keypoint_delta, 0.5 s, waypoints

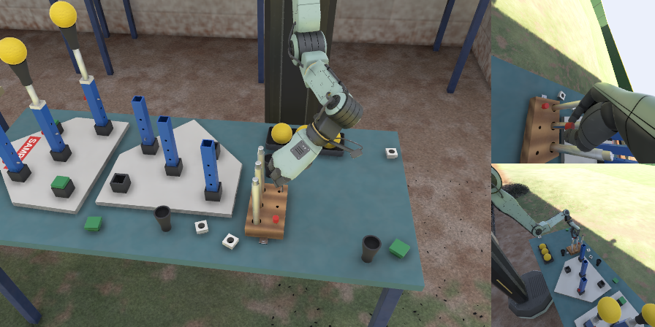R 71 829 768, -28 90 34, -74 3 -68, 4, tips 19 39 148, 21 70 150, 8 54 76, -14 51 67. Base. Camera 991, -2 71 71, 100 3 0

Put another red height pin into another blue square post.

R428371533541514477547517484t501512496i502489496m500500500r500500500
